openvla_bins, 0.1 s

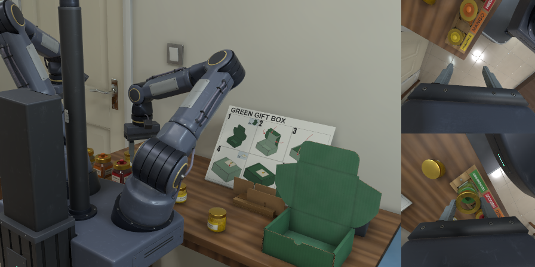R -196 82 1472, -4 95 31, -91 9 -41, 57. L -490 -61 1554, -4 95 31, -15 30 -94, 70. Base. Camera 686, 4 -95 -31

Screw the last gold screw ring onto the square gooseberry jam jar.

128 129 128 128 128 128 103 128 128 128 128 128 128 163 128 128 128
